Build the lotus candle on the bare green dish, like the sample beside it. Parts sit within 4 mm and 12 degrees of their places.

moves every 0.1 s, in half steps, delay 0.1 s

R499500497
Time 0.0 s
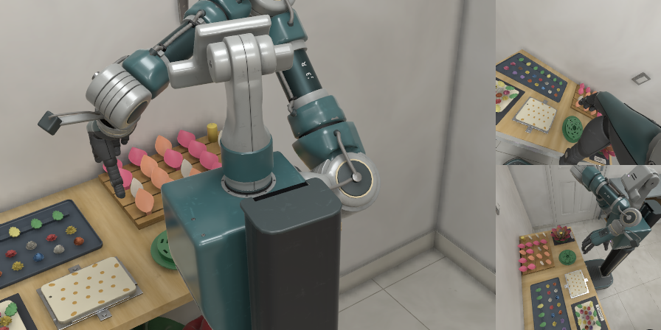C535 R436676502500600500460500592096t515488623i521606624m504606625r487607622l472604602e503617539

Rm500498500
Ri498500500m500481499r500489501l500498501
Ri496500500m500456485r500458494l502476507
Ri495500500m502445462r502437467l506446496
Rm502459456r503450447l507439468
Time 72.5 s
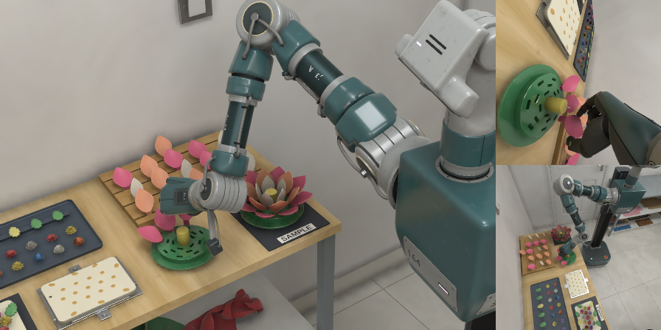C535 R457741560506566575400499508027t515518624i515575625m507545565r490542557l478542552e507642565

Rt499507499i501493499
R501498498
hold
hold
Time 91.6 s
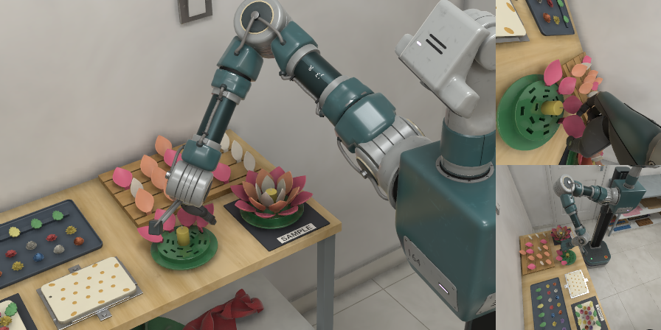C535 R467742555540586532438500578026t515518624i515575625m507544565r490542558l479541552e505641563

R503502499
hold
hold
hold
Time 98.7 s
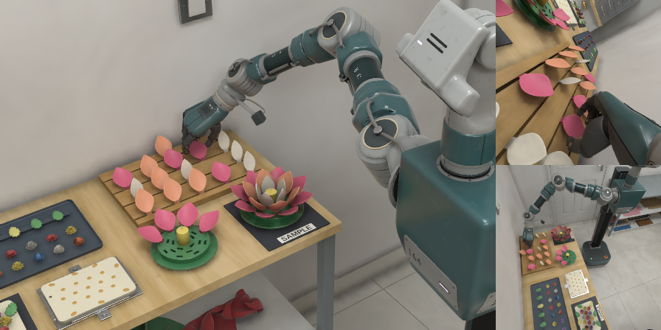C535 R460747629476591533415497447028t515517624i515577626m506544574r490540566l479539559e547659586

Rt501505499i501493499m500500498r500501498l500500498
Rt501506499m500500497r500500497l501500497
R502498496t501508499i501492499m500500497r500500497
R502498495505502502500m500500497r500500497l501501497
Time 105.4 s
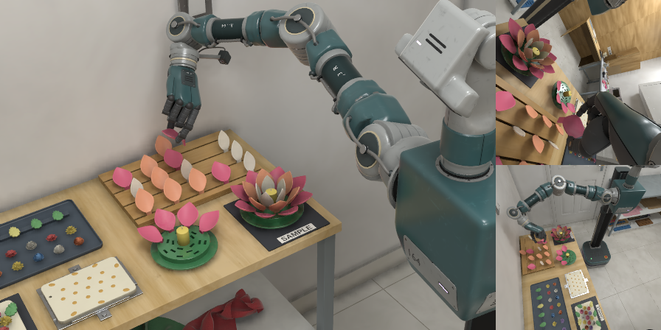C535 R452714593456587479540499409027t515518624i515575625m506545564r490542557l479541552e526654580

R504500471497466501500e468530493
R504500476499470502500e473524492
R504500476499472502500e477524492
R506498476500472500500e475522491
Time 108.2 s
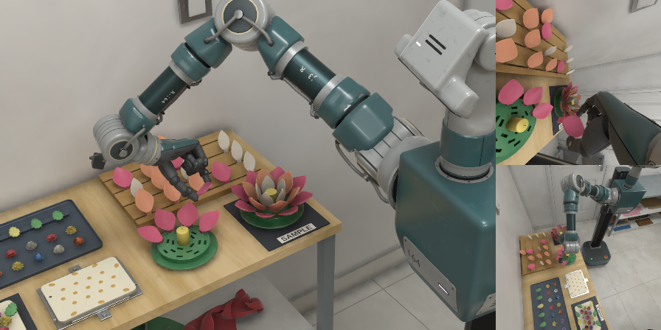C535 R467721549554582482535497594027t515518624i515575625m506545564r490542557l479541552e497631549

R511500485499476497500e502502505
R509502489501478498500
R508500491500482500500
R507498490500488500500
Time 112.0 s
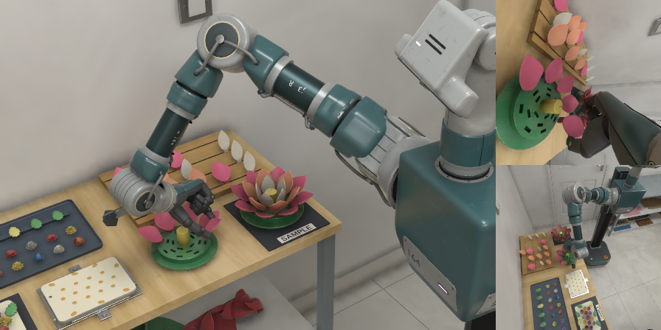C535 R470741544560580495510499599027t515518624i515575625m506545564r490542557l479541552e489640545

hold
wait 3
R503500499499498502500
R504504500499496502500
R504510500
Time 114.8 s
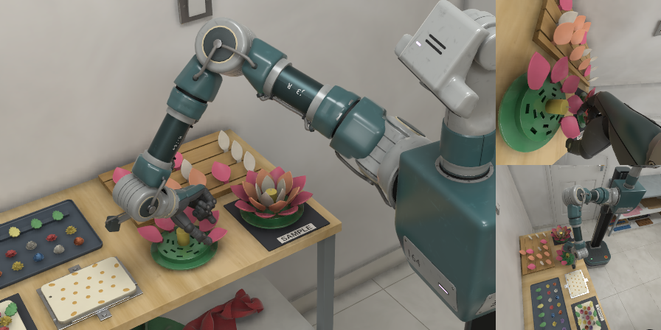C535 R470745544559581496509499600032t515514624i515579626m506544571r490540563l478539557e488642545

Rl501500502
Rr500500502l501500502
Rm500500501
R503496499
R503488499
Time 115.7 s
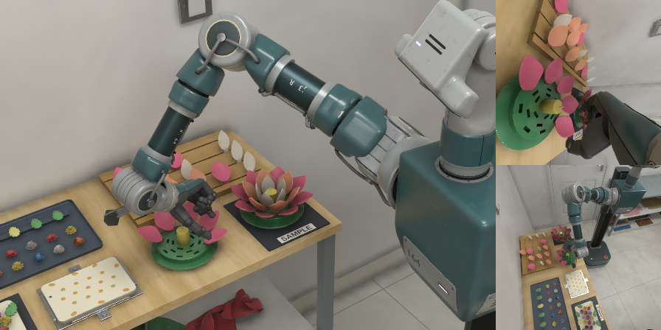C535 R470739544559581495509499600032t515514624i515580626m506544574r490540566l479539559e491638546

R504466500500506500500
R504476502500516500500t500498500i500501500
R504486502501534503500
R503494503503554503500t500499500
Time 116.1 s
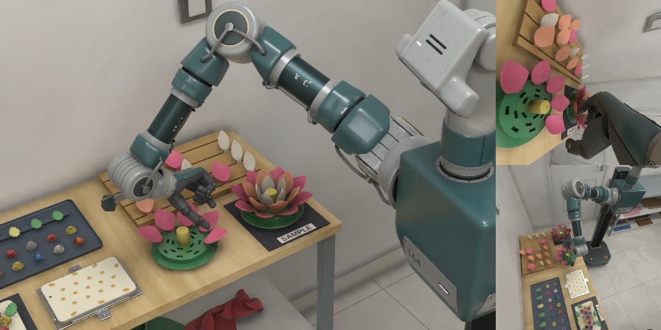C535 R470734544557581488522499598034t515513624i515580626m506544574r490540566l479539559e493637549

R503498508503574503500
R504500515502588505500
R502498525504594506500
R499498537505596502500
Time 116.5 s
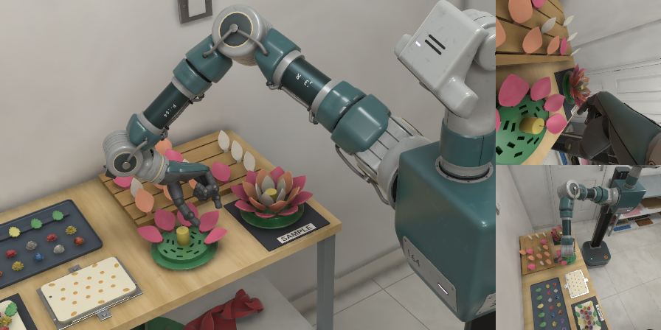C535 R469734547537584459575499566034t515513624i515580625m506544574r490540566l479539559e498642558

R496498549505596502500
R493498556505596502500
R492498558506596501500
R493498556505596498500
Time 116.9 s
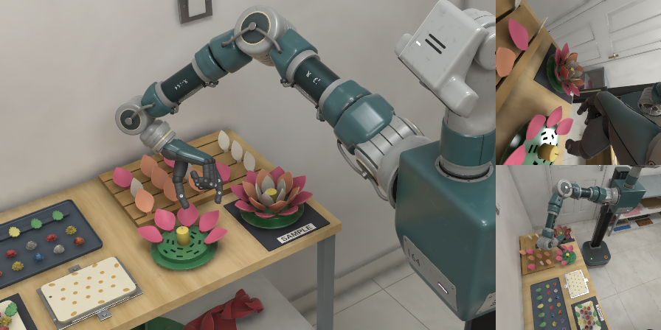C535 R466734559500586448600499498034t515513624i515580625m506544574r490540566l479539559e509648569

R491498555505596498500
R491498555506598496500e533486515
R492498553506598496500
R489498554504596495500
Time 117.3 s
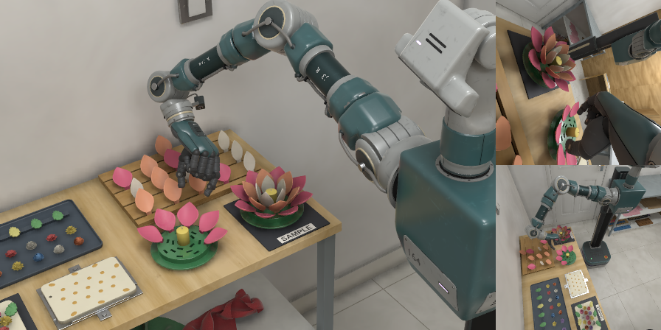C535 R462734570471587461578498438034t515513624i515580625m506544574r490540566l479539559e515647573

R487498553502596495500
R486500553502598495500
R484498552502598495500
R482498551501598494500
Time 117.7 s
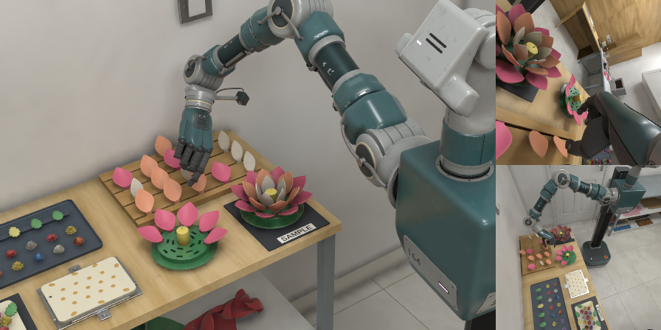C535 R458734585456590494507497400034t515513624i515580625m506544574r490540566l479539559e523638573

R481498553500598496500e517472492
R481498553500596496500
R478498554498592495500
R477498553497580497500
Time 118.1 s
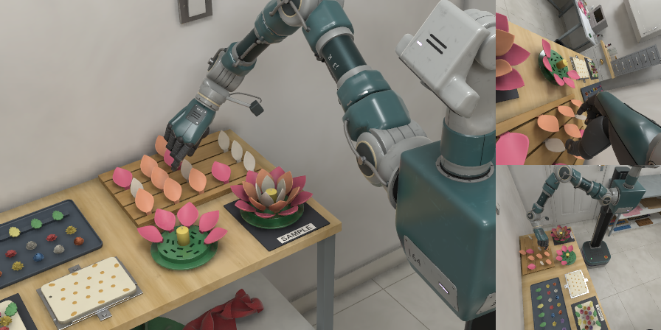C535 R454734597465591519446497416034t515513624i515580625m506544574r490540566l479539559e526633571

R478500554499562497500
R478500554500542500500
R478500554500522500500
R482500547500508500500
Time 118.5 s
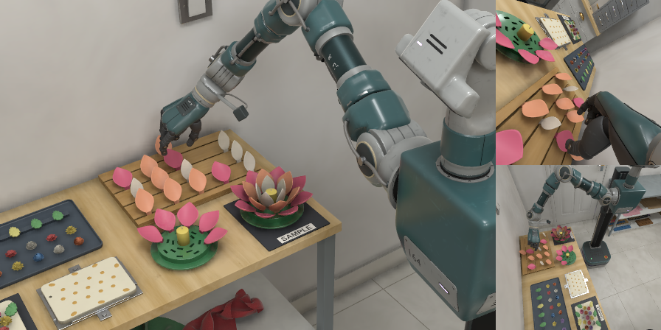C535 R449734611477592530416497446034t515513624i515580625m506544574r490540566l479539559e525634571

R488504536
R495506522
R498506510
R498504504
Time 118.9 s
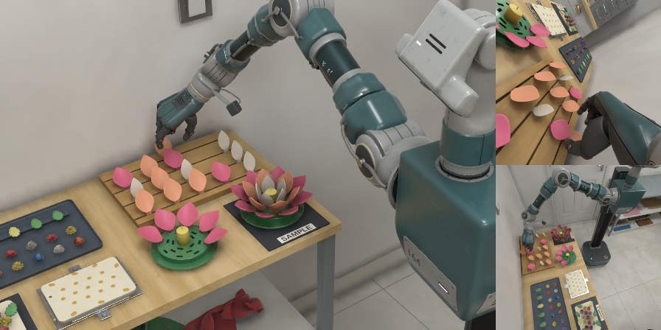C535 R447735618477592531415497447034t515513624i515580625m506544574r490540566l479539559e522638573

hold
hold
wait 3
R503502499
R502506501
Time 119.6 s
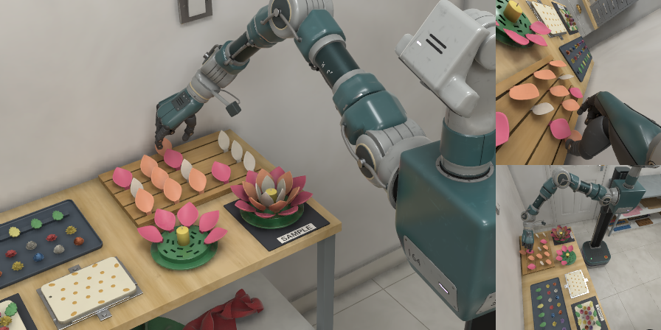C535 R447735618477592531415497447034t515513624i515580625m506544574r490540566l479539559e522639573

R501514503503500499500
R498522505504502500500
R498532505504502500500
R498538504
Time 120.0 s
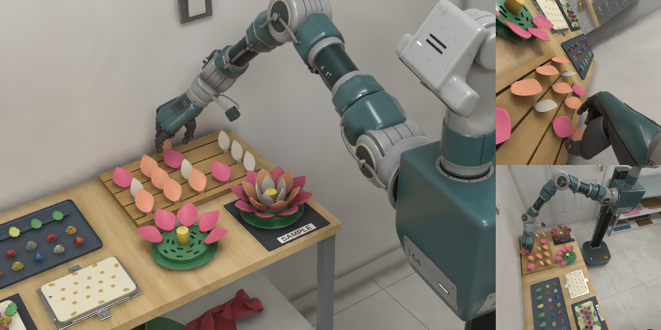C535 R447741619478592533415498447034t515513624i515580625m506544574r490540566l479539559e521643574

R499534502
R501528498502500501500
R503516497
R503506497
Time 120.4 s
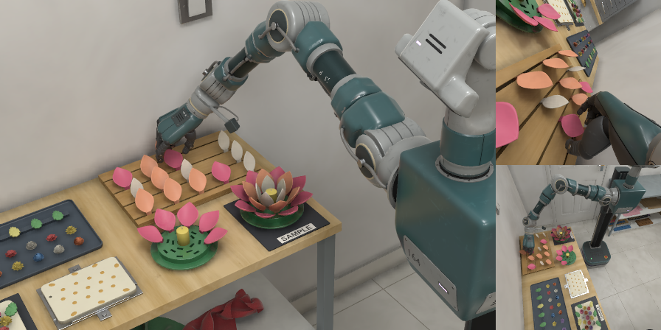C535 R446747620478592534415499447034t515513624i515580625m506544574r490540566l479539559e521647576

hold
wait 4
R502500496t500503500i500497500
R502500495t500507500i500494500m500500497r500500498l500500498
Rt500505500i500496500m501500500r500500501l500500501
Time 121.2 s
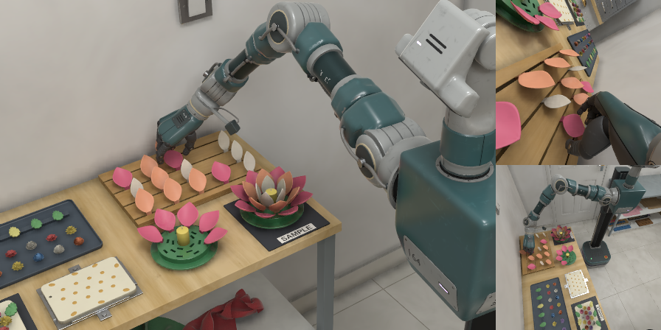C535 R446748620478591534415499447032t515514624i515579626m506544574r490540566l479539559e521648576

Rt500504500i500496500m500500501r500500501l500500501
Rt500501500m500500501r500500501
Rt500506499i500492499m500500498r500500497l501500498
Rm500500497
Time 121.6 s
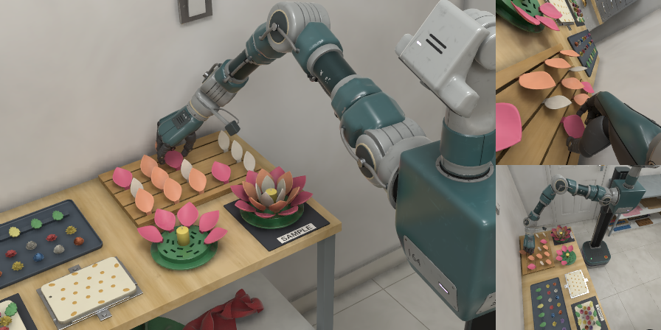C535 R446748619478591534415499447027t515517624i515575626m506544573r490540566l478539559e521648576

Rt501508499i501492499m500500497r500500497l501500497
R503496497505500504500t500508499m500500497r500500497l501500497
R504494495508500506500m500500497
R505490493508500506500m500500497r500500497l500500498
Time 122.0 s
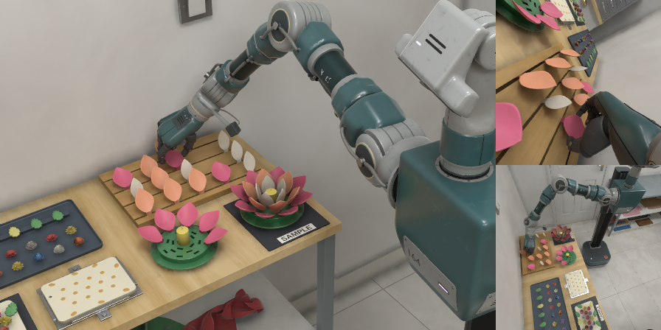C535 R446747619476590536415499447026t515518624i515575626m506544569r490540562l479539556e522647576

R504490495505500502500m500500497r500500497l500501498
R503492497
Rm500500497r500501498l500501498
hold
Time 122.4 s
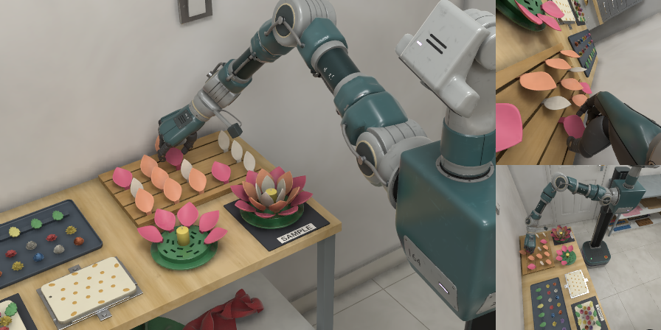C535 R447746619475589539415499447026t515518624i515575626m506544566r490540559l479540553e524645576

hold
Rt501508499m500501499r500501499l500501499
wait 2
R502498496502500501500
R502496496
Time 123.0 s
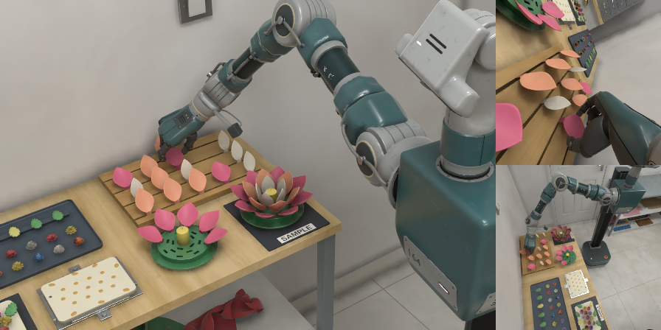C535 R447746619475589539415499447027t515518624i515575626m506545564r490541557l478541552e524645576

R503492499
R503486499
R503482497
R502476496
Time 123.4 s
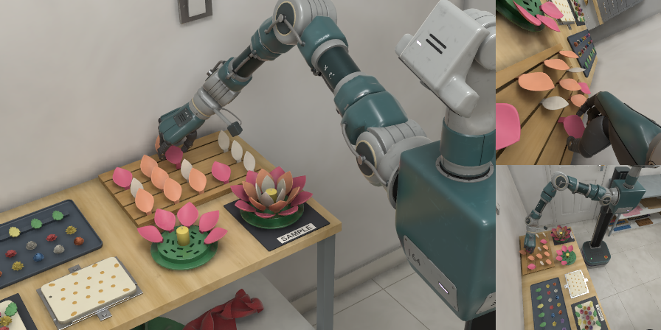C535 R447744619475588539415499447027t515518624i515575626m506545564r490541557l478541552e524644576

R503472497
R503466499
R503462499
R501458498
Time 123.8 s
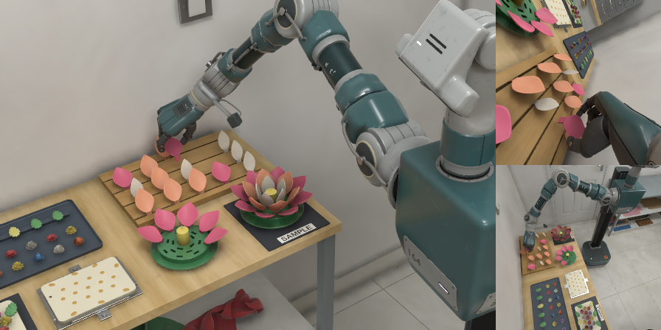C535 R447737619475588539415499447027t515518624i515575626m506545564r490541557l478541552e525639574

R502458496e491478485
R504460495500498500500
R504468491500490500500
R507476484501480503500
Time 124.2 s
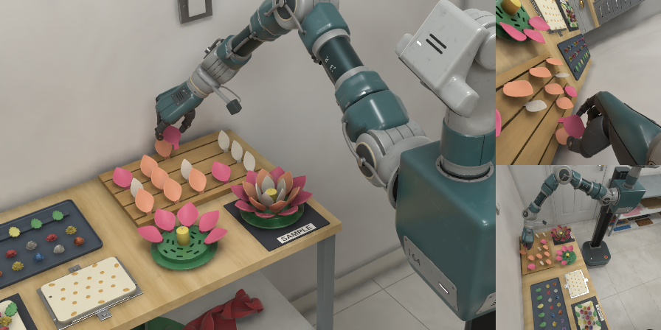C535 R447729618474588538417499445027t515518624i515575626m506545564r490541557l478541552e524633571

R511486470501466503500
R517492457501452503500
R520496445503438503500
R520498439503430503500
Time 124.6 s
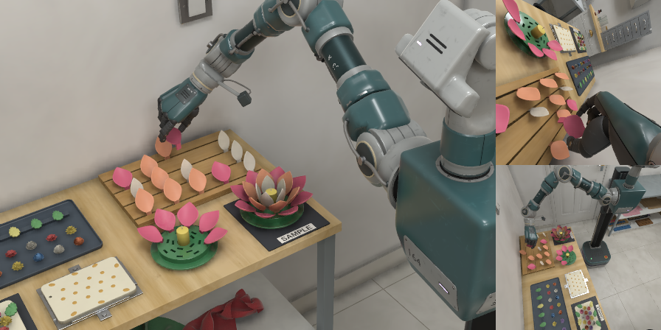C535 R449727611463588531435499424027t515518624i515575626m506545564r490541557l478541552e526632571

R519498436502426505500
R519500436502424505500
R517500436500424504500e477532507
R517500437500424504500e472532505
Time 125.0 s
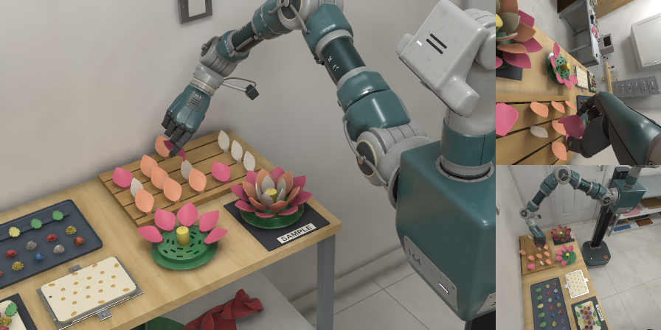C535 R452726595448585504492500400027t515518624i515575626m506545564r490542557l478541552e525636573

R517500437498424504500
R517500437498424504500
R515500437498424505500
R515498437498426505500
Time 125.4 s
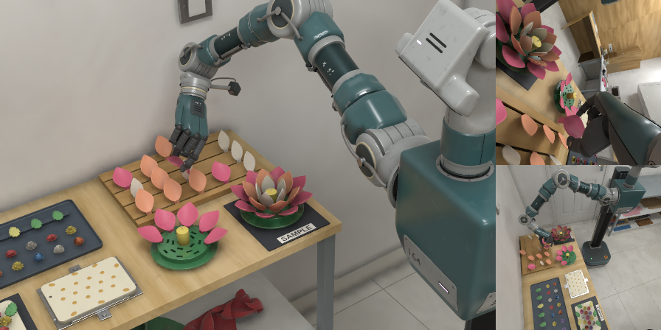C535 R455727580452584474548500412027t515518624i515575626m506545564r490542557l478541552e520642574

R515498437497426503500
R513500436497424503500e466534494
R512500438497424503500e465532491
R511498435495426502500e464528488
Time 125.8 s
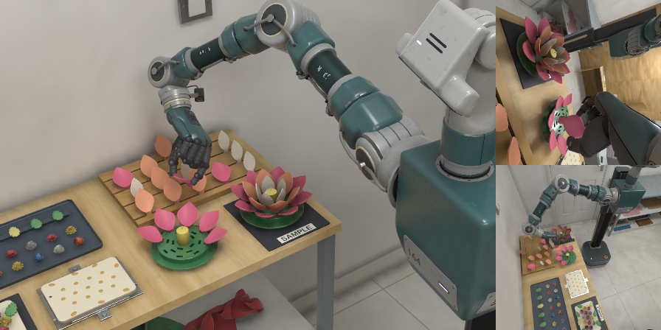C535 R458727566472582450588500452027t515518624i515575626m506545564r490542557l478541552e514647572

R512498433495426502500e458520481
R512498433496426500500e454508471
R510498432496426500500e450496460
R511498431494426499500e447490452
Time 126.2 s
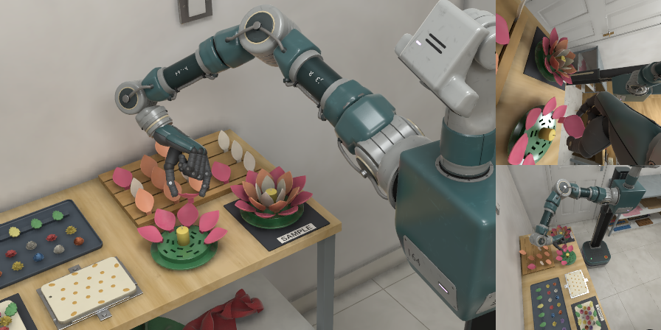C535 R461727552504580440600500506027t515518624i515575626m506545564r490542557l478541552e505648566

R512500433494428499500e449484447
R510502437496434500500
R508512447496446500500
R508520462498460499500
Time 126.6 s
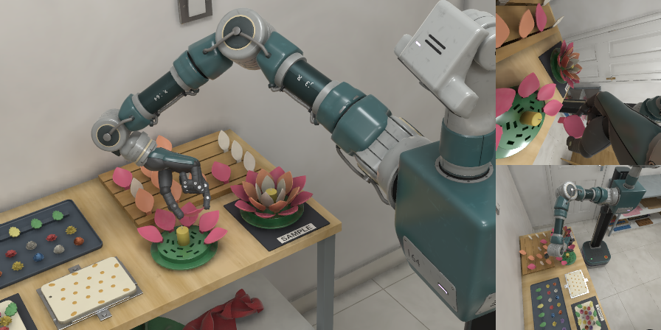C535 R464728539531578445587500549027t515518624i515575626m506545564r490542557l478541552e497644558

R505520478500476500500
R505512489500488500500
R504504495
hold
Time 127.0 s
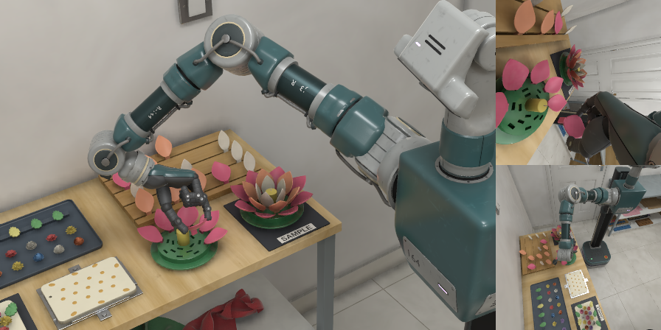C535 R465732535540577451578500563027t515518624i515575626m506545564r490542557l478541552e492644552

hold
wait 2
R503500499
R503504499
R501512498501500498500
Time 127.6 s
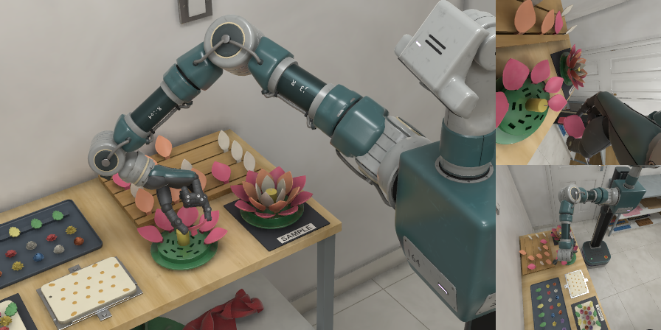C535 R465732535540577451578500562027t515518624i515575626m506545564r490542557l478541552e492645552

R501520498
R501528498501500498500
R501534498
R501532498
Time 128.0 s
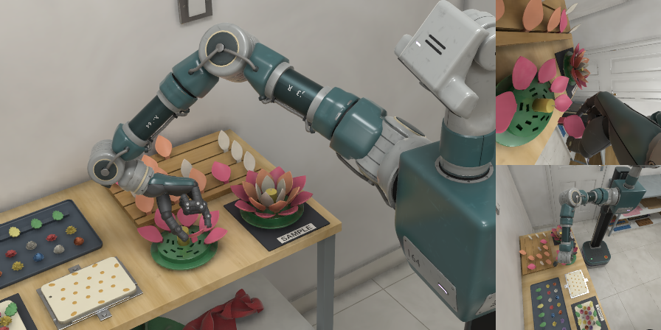C535 R464738535541577451578498562027t515518624i515575626m506545564r490542557l478541552e489648550

R503524499
R503514499
R503506499
hold
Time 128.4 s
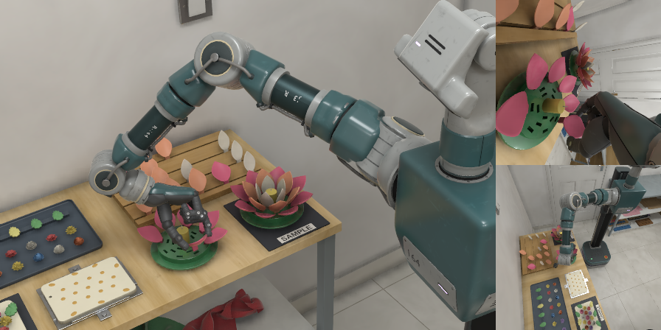C535 R464742535541577451578498563027t515518624i515575626m506545564r490542557l478541552e487650549

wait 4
R506500501499498502500
R508502501500498504500
R506508501
R503510499
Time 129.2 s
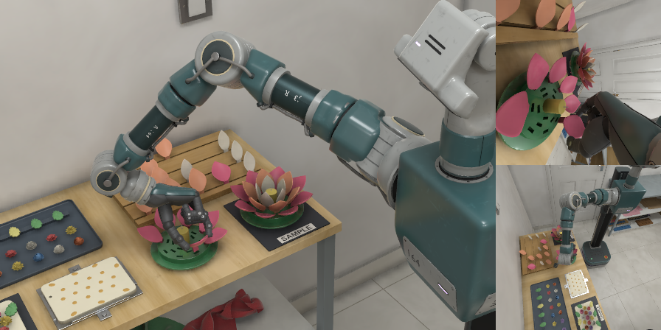C535 R464743536540578451577499563027t515518624i515575626m506545564r490542557l478541552e488650549

R503508499
hold
Rt502508500r500501500
hold
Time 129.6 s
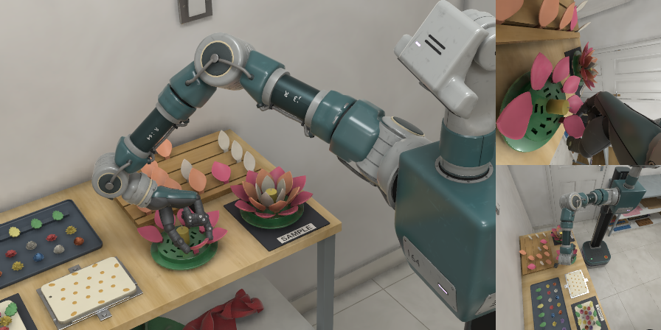C535 R465744536540578451577500563027t515518624i515575626m506545564r490542557l478541552e488651549

hold
R503498499
hold
hold
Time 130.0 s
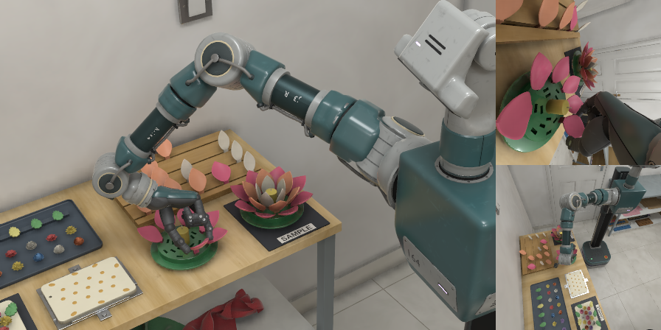C535 R465744536540578451578500563027t516518625i515575626m506545564r490542557l478541552e488651549

hold
R503500499
Rt500507499i500493499
R503500499
R503500499t500504499i500496499
Rt501500500i501500500
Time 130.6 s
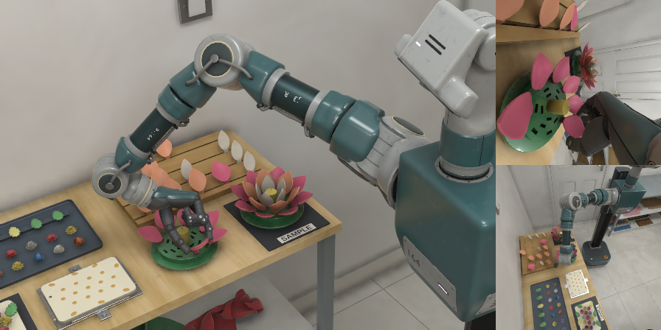C535 R464745536540578451578500563027t516518625i515575625m506545564r490542557l478541552e487651549

Rt501499500i501501500
Rt500499500i500502500
Rt500498500i500502500
Rt500497500i500503500
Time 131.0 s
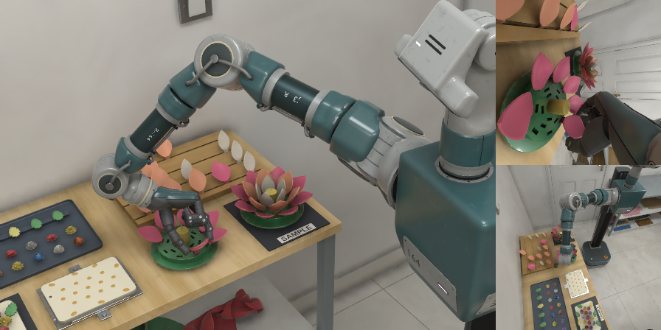C535 R464745536540578451578500563030t516516625i515577625m506545564r490542557l478541552e487651549

Rt500496500i500503500m500500502r500499501l500499501
Rt500498500m500499505r500500503l501498503
Rm500499507r500500504l501498503
Rt499501500m500499507r500499503l501499505
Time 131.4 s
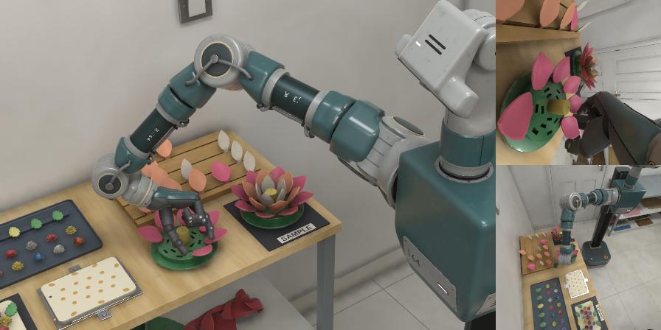C535 R464745536540578451578500563034t516513625i515580625m506544566r490542559l478540553e487651549

Rr500500502
Rm500500503r500500502l500500503
Rr500500502l500500502
Rl500500502
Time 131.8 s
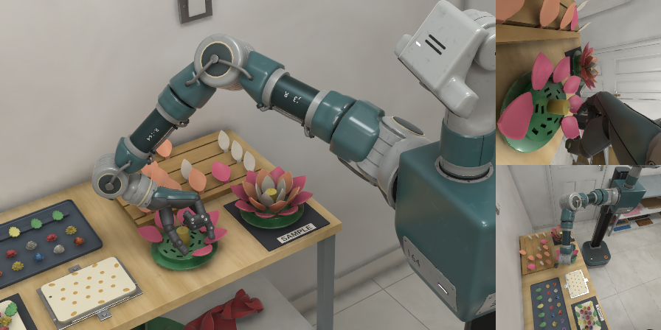C535 R464745536540578451578500563033t515514625i515580625m506543574r490541564l479539559e487651549

Rr499500502
hold
R503496499r500499501
R504490500r500499501
R505480498
R505472498
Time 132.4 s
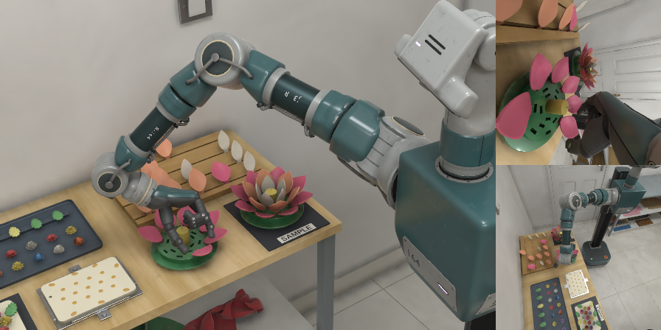C535 R465743536540578451578500563033t515514625i515580625m506543574r490540565l479539560e488651549

R503466499
R503466499500502500500
R503470499500504500500
R504476500502514501500t500499500i500501500
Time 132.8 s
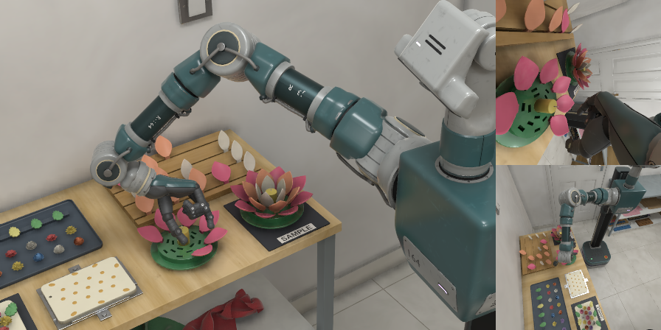C535 R465736535539578451579500562033t515514625i515580625m506543574r490540566l479539560e491647551

R504486500502528501500
R505494502504544502500
R507498505505558502500
R505498509505568502500
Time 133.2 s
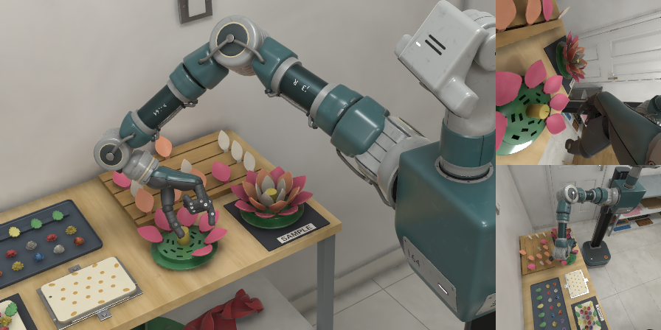C535 R464734536521580443594500535034t515513625i515581625m506543574r490540566l479539560e497647559

R499498517506574501500e550510550
R490498528507578499500e548510545
R479498537507578499500e547506538
R474498543507578499500
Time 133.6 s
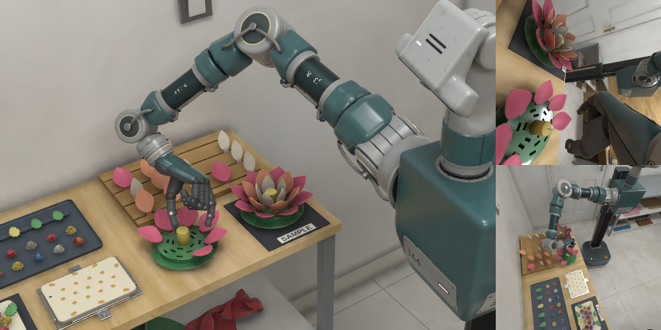C535 R460734542488582445597499477034t515513625i515581625m506543574r490540566l479539560e508648569

R473498547508578497500
R471498546506578496500
R469498545504578495500
R468498547505578493500
